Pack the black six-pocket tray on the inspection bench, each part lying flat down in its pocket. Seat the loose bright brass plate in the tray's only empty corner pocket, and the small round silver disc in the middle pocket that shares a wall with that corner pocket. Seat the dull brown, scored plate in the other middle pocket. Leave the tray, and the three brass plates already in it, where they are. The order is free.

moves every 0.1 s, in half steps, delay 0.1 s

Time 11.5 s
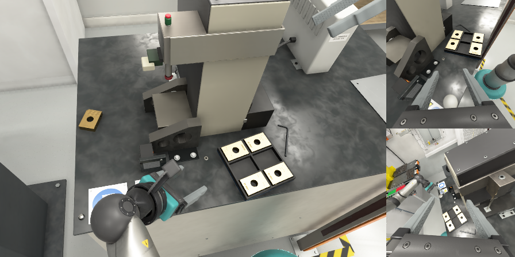C555 R558564352423562485512538592080e654571349 L504637310549565559576500436060e520603223

L453526461500482500500
L476528481500488500500
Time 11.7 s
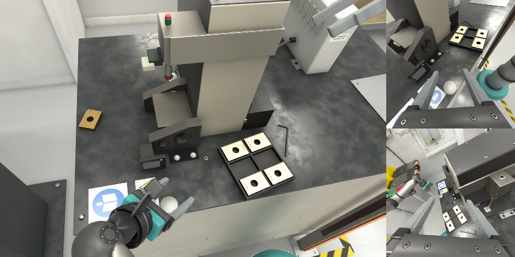C555 R558564352423562485512538592080e654571349 L497639305544564563581501442060e521603221

L491526495
L500516502
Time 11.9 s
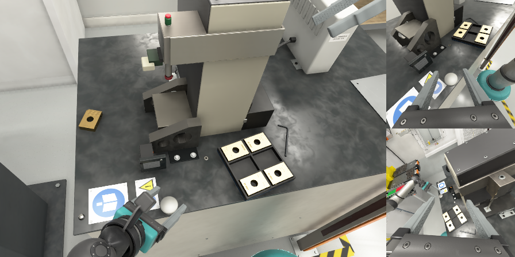C555 R558564352423562485512538592080e654571349 L495642303542564565584501445060e522604221

hold
hold
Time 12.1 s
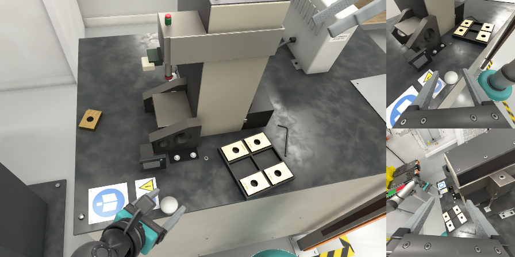C555 R558564352423562485512538592080e654571349 L495644304542564565583501445060e522604221

hold
L500508502498500500496
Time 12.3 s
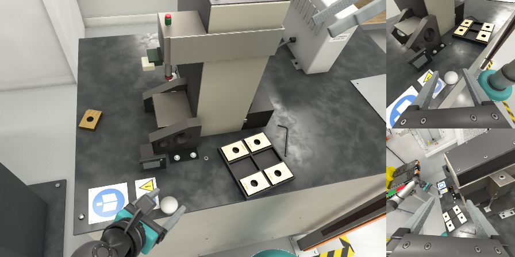C555 R558564352423562485512538592080e654571349 L495644304542564565583501445060e522604221

L500518504498500498500
L501524506
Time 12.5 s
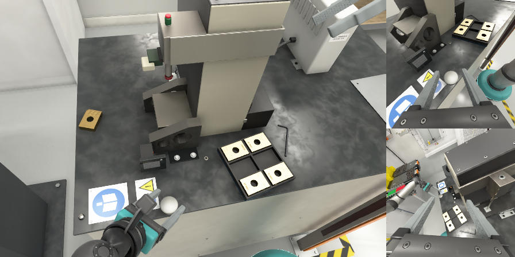C555 R558564352423562485512538592080e654571349 L495645304542564564583500445056e522604222

L501526506
L502522504
